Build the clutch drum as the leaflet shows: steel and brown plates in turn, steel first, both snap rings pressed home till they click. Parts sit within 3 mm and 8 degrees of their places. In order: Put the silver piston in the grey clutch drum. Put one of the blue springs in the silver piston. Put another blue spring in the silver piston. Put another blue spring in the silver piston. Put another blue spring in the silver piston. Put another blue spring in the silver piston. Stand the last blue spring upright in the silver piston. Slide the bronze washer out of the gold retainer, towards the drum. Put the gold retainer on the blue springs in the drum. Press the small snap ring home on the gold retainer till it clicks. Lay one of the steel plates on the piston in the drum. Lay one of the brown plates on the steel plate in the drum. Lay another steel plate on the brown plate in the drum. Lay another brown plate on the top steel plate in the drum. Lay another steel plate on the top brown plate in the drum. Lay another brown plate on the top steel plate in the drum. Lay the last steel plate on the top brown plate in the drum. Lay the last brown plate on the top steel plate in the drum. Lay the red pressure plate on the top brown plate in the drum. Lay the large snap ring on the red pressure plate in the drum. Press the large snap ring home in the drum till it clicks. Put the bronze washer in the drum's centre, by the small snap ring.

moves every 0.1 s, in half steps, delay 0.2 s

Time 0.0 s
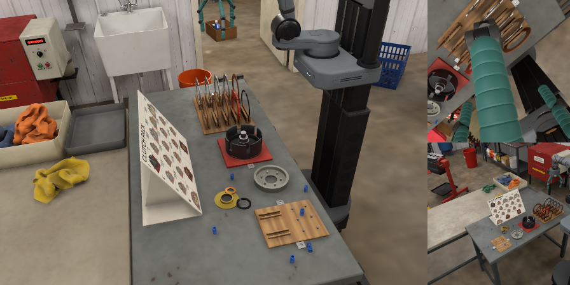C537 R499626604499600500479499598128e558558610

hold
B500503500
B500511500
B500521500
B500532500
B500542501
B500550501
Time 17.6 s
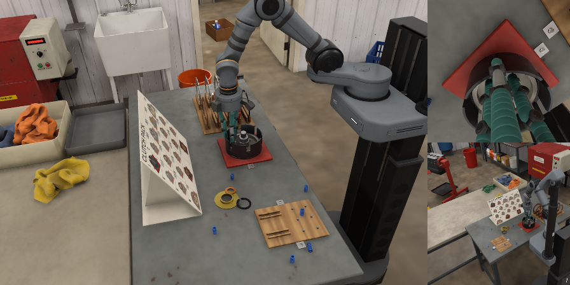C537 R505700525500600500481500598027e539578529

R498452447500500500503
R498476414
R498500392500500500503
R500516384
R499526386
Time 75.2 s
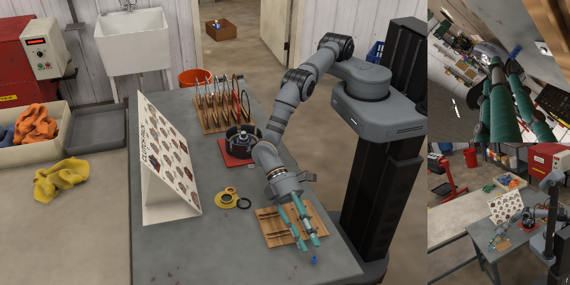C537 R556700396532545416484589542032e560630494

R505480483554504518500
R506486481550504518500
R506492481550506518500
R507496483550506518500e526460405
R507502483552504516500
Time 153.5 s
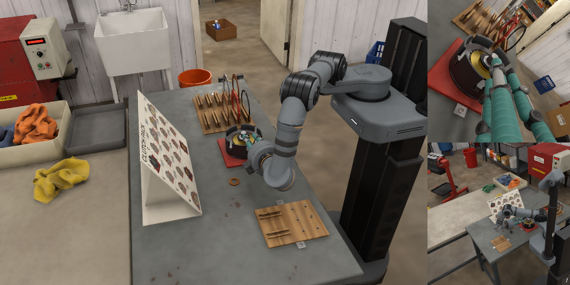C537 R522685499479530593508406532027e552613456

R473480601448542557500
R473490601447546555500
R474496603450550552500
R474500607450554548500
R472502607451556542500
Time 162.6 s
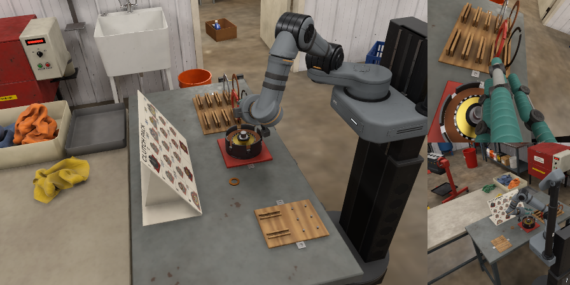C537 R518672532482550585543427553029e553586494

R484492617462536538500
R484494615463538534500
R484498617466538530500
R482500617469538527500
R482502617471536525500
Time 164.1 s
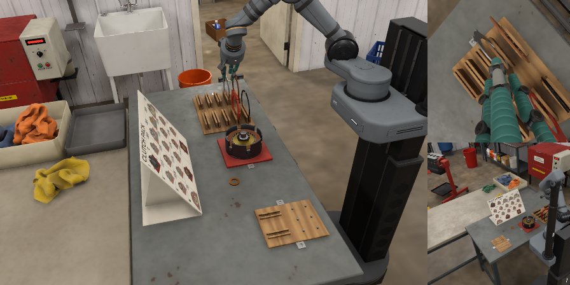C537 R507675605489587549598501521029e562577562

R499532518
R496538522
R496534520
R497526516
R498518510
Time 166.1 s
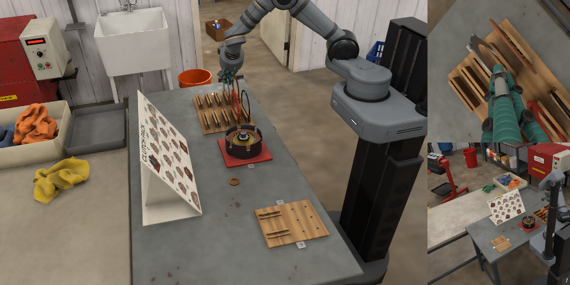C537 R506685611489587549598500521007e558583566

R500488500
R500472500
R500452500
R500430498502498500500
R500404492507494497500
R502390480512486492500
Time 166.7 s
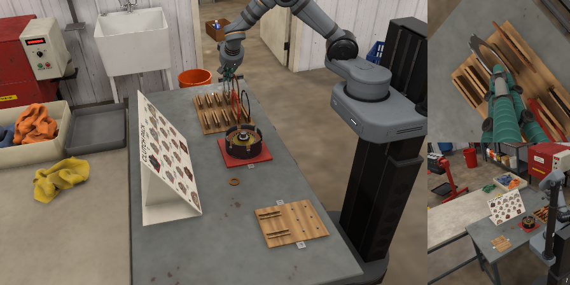C537 R506680611489587549598500521007e560580566

R506400444519476487500
R513420411526470482500
R515448387530466479500
R517474377531464473500
R518492375534464470500
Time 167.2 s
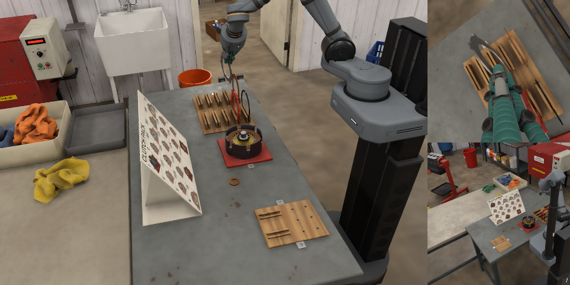C537 R508654600487581557592489537007e570568555

R516500373535464468500
R516508373537464464500
R518514373538464462500
R516520373538466460500e453544371
R518524375538470458500e457556364
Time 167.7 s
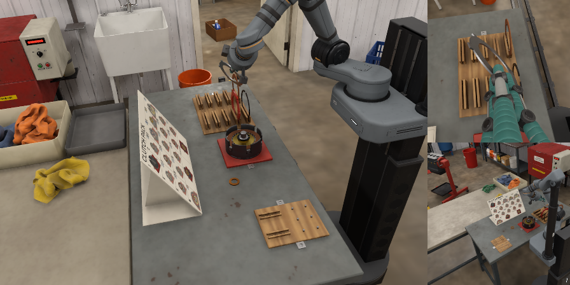C537 R512652566484564575567451556007e565568530

R517530377538474460500
R517536379536476460500
R516544381534480462500
R515552387531484465500
R515568401526486468500
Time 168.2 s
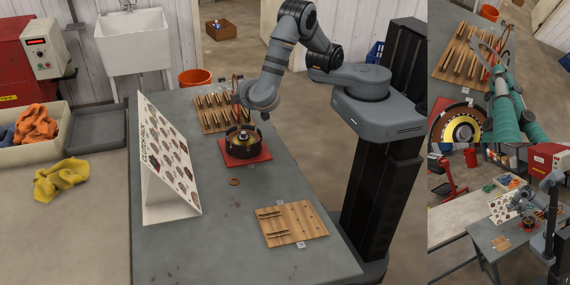C537 R517659531481540590526414544007e554583492

R511582419522490472500
R505584450514494480500
R502574480506496491500
R500544498
R500516502
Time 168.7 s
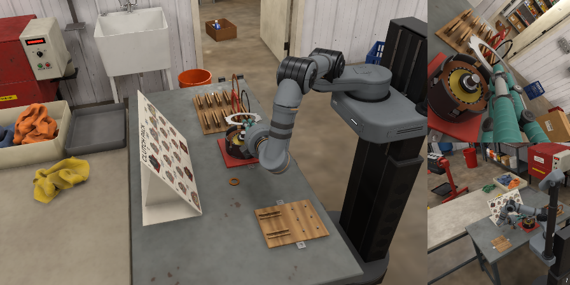C537 R521678507480522595497403522007e550610460

hold
hold
hold
hold
R500514500502500500500
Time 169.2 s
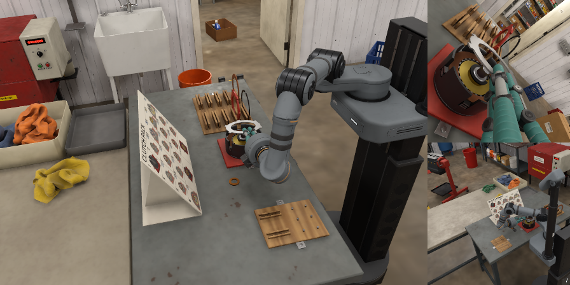C537 R521684506480523595496403523007e550615459

R500526500
R500526500
R500522500
R502520500
R502520500
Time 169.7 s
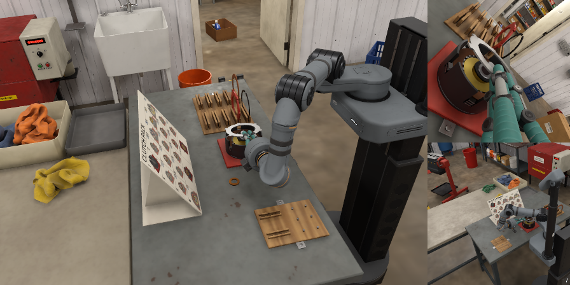C537 R521689506480522595496403522007e549619458

R500520500
R500518500
R500510500
hold
hold
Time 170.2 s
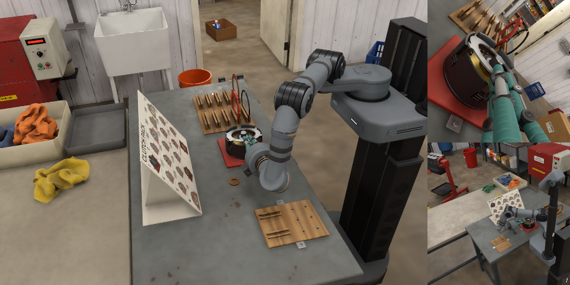C537 R521694506480522595496403522007e549624457

R500498500502500498520
hold
R500500500
hold
hold
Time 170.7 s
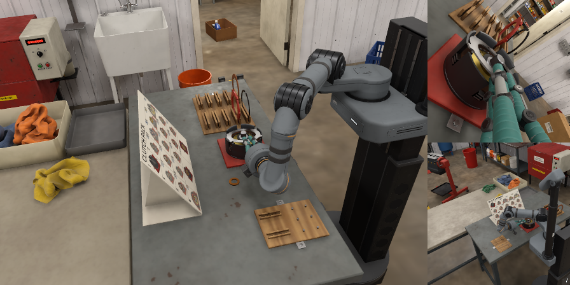C537 R521695506480522595495402521013e549625457

hold
R500500498
R502500488
R505500474
R507498465
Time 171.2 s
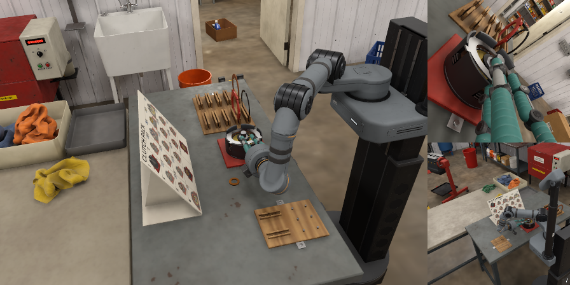C537 R521695506480522595495402521027e549625456

R509490465498500502500
R506460479495502505500
R504430501492504511500e510426524
R502424543484506521500e508406563
R500434584476510530500e506396597
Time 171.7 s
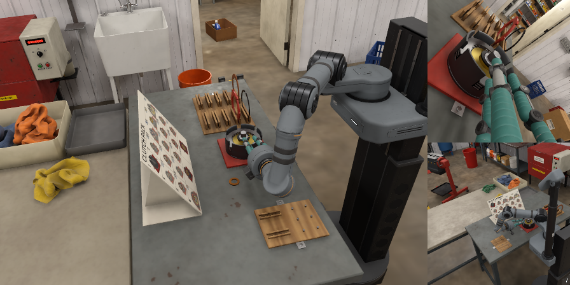C537 R522689499480524595498403524027e551622453

R498450609471514535500e506400621
R496468615469518537500
R496480617466522538500
R496486617464526540500
R498488620462530542500
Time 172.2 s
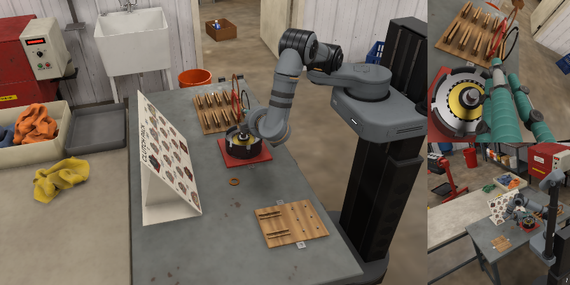C537 R522675523481542589530417546027e554596480

R498492620462532542500
R496496617462534540500
R494496617463538536500
R496498617463538534500
R496500617465538532500
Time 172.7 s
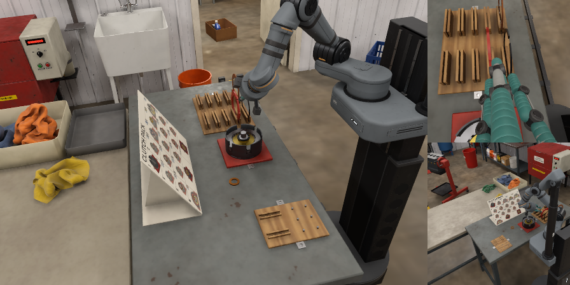C537 R521672556484566574571455555027e560578518

R496502617469538527500
R494504617471536523500
R492506617474532519500
R493508611479528516500
R495514593486518512500
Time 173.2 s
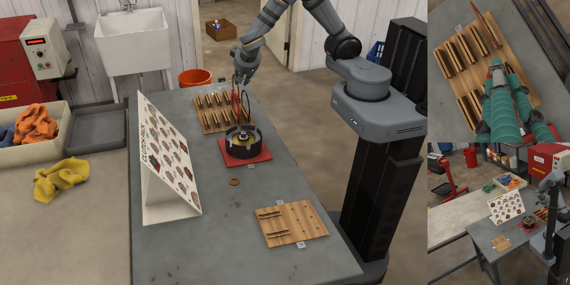C537 R519673589489582556594491533027e570572549

R496518566493508505500
R496512534500502502500
R498504512
hold
R500500500500500500500
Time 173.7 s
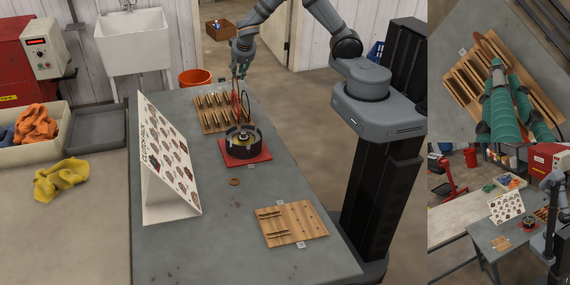C537 R518676608489586549598500521027e570574564

hold
hold
hold
R500500498
R500508502
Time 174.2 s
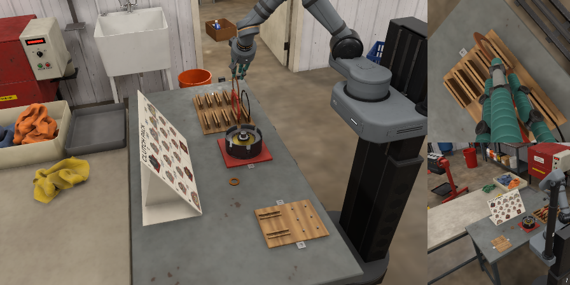C537 R518676608489586549598500521027e570574564

R498524512
R495534517
R496536520
R497530518
R497524514
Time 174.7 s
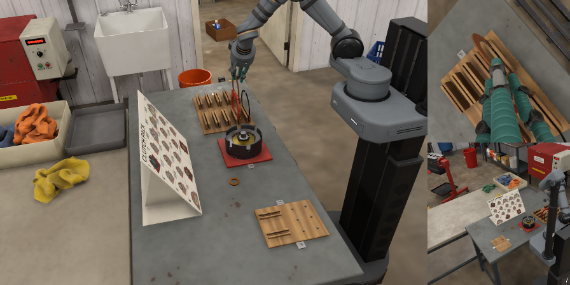C537 R517682610489586549598500521027e568577566

R499514508
R499506504
hold
hold
R500500500500500500473
hold
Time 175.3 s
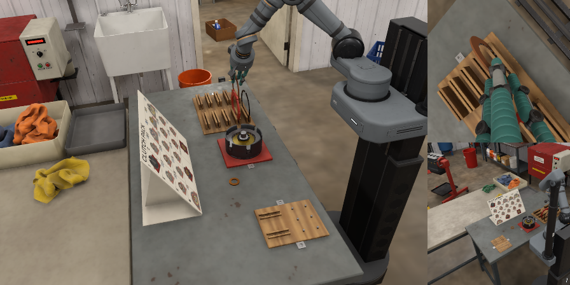C537 R517686613489586549598500521027e565580568

hold
hold
hold
hold
hold
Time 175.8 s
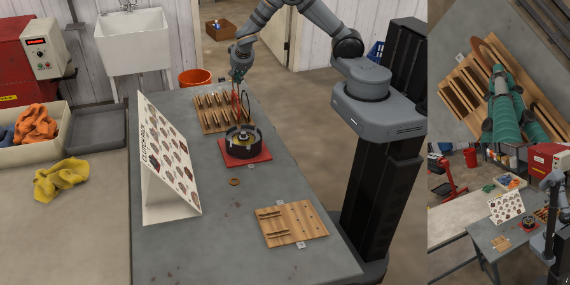C537 R517686613489586549598500521009e565580568

hold
hold
hold
R500488500
R500472498
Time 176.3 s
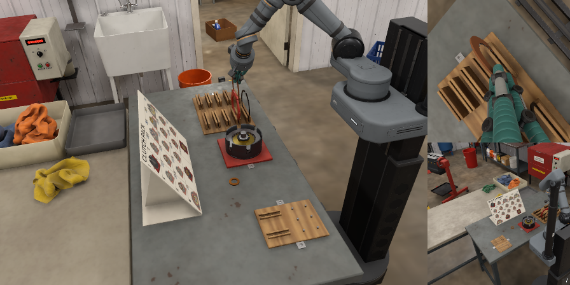C537 R517686613489586549598500521007e565580568

R500452498
R500432498502500500500
R499410484507492497500e539460477
R501398464512486492500e544460463
R504410427519478487500
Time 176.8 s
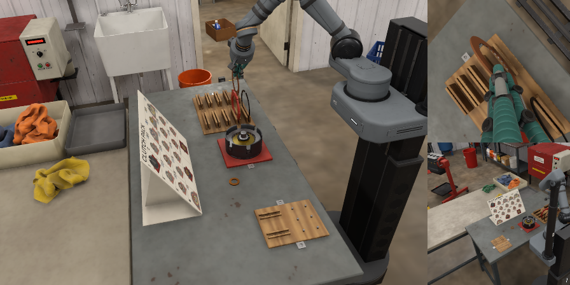C537 R517676613489586549598501522007e570575567

R503436397524470482500
R502458380529466477500
R501474374531464473500
R504484372534464470500
R504490371537462468500
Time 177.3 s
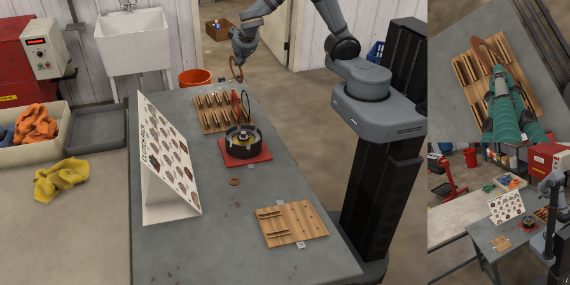C537 R518655591486578561589483542007e577566552

R502496370537464464500
R502500370538466462500
R502506370538466460500
R504512371538470458500
R506520373538474458500
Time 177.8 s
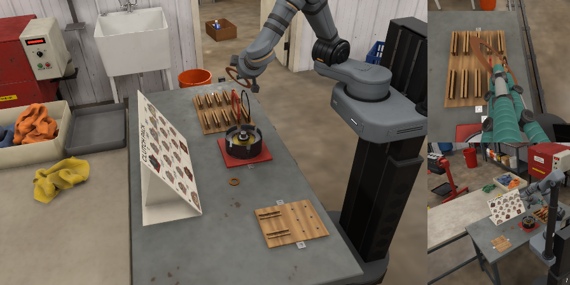C537 R519653556483559579560443556007e566569524

R503528374536476460500e468572358
R502540380534480462500
R504556391531484465500
R503578409526486468500
R502594433522488472500
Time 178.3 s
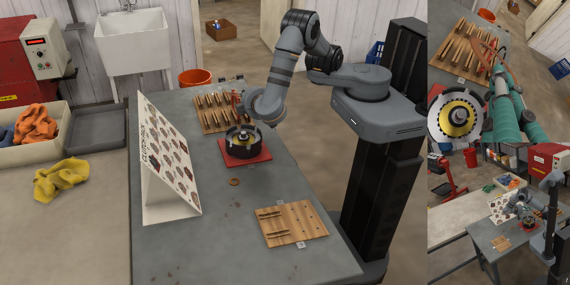C537 R520660522482536592519410539007e555587484

R500592465514492480500
R500576490506496491500
R500546500
R498518502
hold
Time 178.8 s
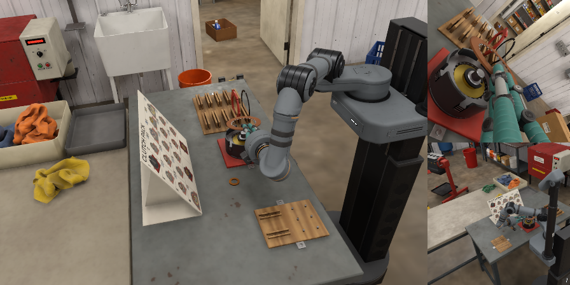C537 R521682506480521596496402521007e550615460

hold
R500514500
R500526502
R500530502
R500528500498500500500
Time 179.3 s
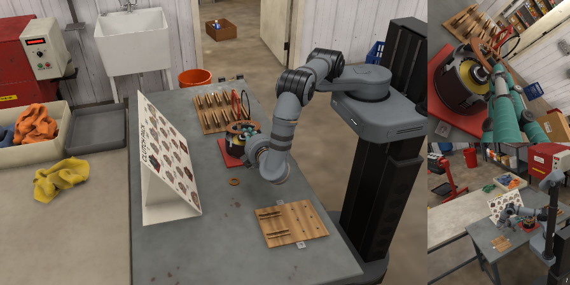C537 R521686506480523595496403522007e550617460

R502526500
R500524500
R500516500
hold
hold
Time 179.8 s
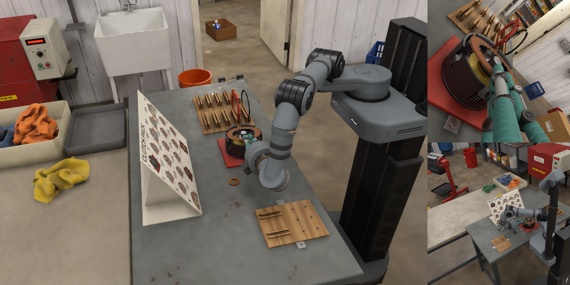C537 R521693506480523595495403523007e549624459

hold
R500500500500500500521
hold
hold
hold
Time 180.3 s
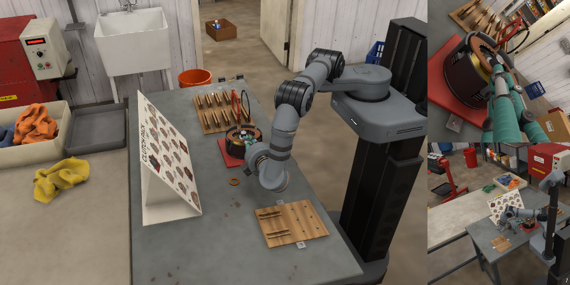C537 R521694506480523595495403523009e549624459

hold
hold
R501500492
R504500480
R506498471
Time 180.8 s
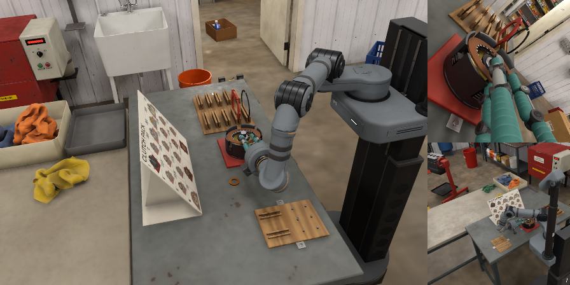C537 R521694506480523595495403523029e549624459

R507498465
R507480475495500505500
R503448494489504514500e513440527
R500430531476512530500e508408567
R496436573463518546500
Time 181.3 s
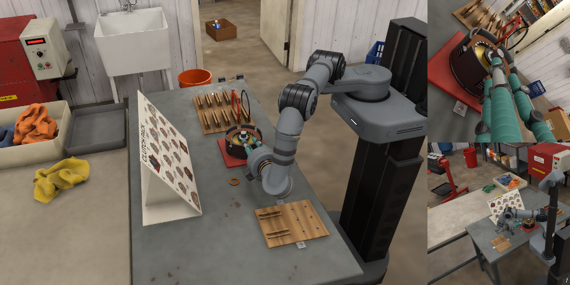C537 R522692499480524595497403524029e552623455

R492452598453526554500
R493468602448534557500
R494478599448540557500
R494484599451546554500
R491486600450550550500
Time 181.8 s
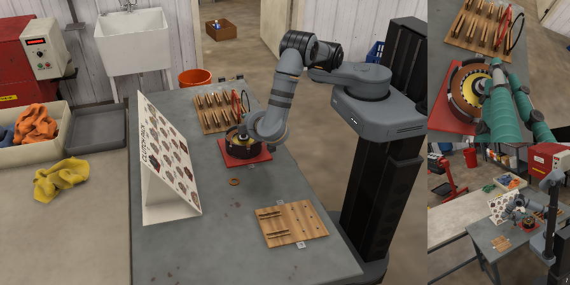C537 R521677518481550585542426553029e555595485

R489488602450554548500
R490492606453556542500
R491496610457554535500
R489502600467544526500
R491510578479528516500
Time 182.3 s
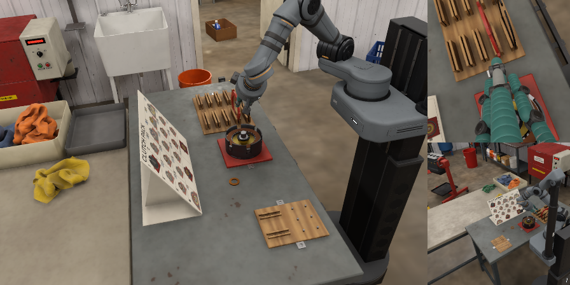C537 R518674545487578562589482542029e564577524

R493514549490514508500
R496508522
R499502506
hold
hold
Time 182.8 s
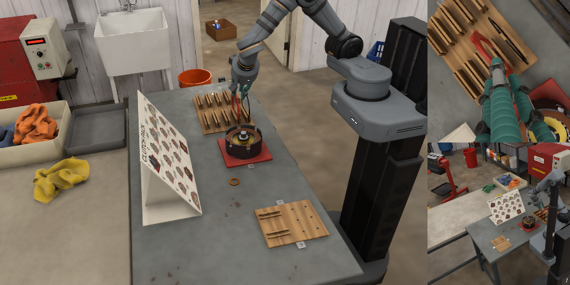C537 R516676564489586549598501521029e568575541

hold
R497516506
R495530513498500500500
R494536519
R494534519
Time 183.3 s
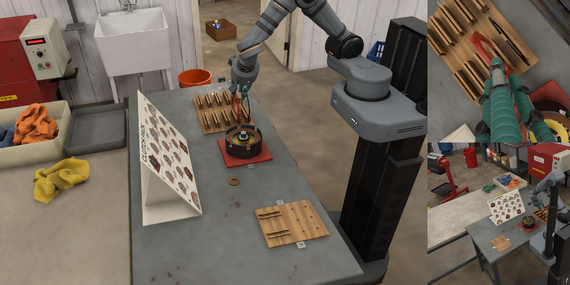C537 R516678564489586550598501521029e567576541

R495526515500500500500
R498518512
R499510506
Re504508503
hold
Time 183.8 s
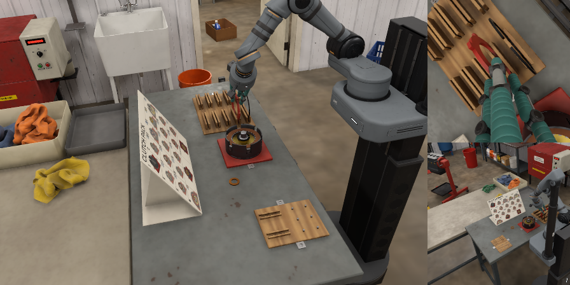C537 R515685569489586549598500521029e563580543

R500500498500500500472
R500500500
hold
hold
hold
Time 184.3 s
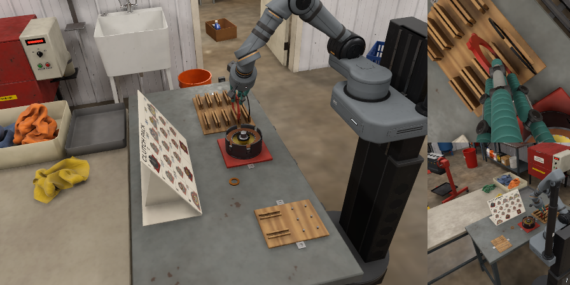C537 R515685569489586549598500521021e564581543

hold
hold
hold
hold
hold
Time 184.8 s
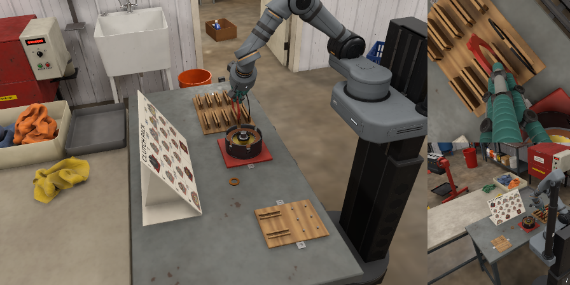C537 R515685569489586549598500521013e564581544

R500488500
R500474500
R500450500
R500434490504496499500
R503448452516480491500
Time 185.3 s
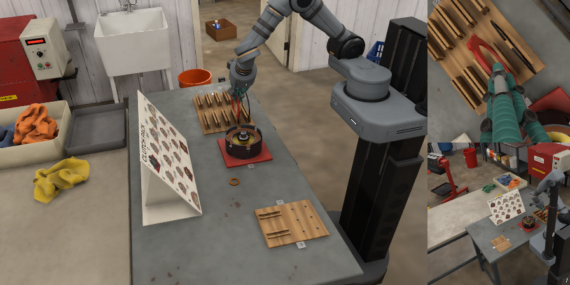C537 R515682569489587549598500521012e565579544

R508474412530462479500
R508494392545448468500
R508506392551440459500
R509510400554440451500
R510510406555446447500
